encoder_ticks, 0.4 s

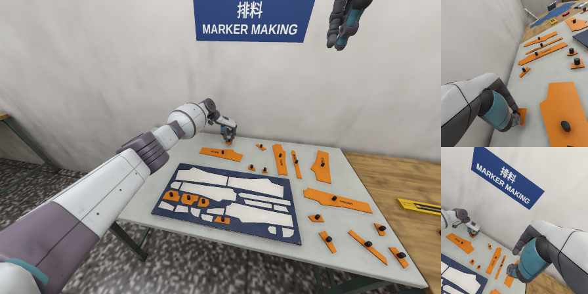R joints 123 38 -48 106 70 -115 54, 680 -158 579, 0 0 -100, 100 0 0, 13, tips 21 34 153, 23 82 155, 8 54 93. L joints 96 16 -57 35 91 -64 -60, 991 117 43, 3 -7 -100, -44 90 -8, 0, tips 21 -42 154, 24 -71 155, 9 -54 85. Torso joints 438. Base. Camera 220 16 604, 76 16 -63, 20 -98 0
3444,2484,1500,3256,2849,737,2666,13,21,34,153,23,82,155,8,54,93,3143,2234,1404,2448,3089,1324,1370,0,21,-42,154,24,-71,155,9,-54,85,438,0,0,2048

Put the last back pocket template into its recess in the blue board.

3446,2484,1500,3254,2849,736,2665,13,21,34,153,23,81,155,8,55,93,3111,2405,1344,2784,3001,1403,1722,0,22,-50,152,26,-63,153,9,-54,82,437,0,0,2048
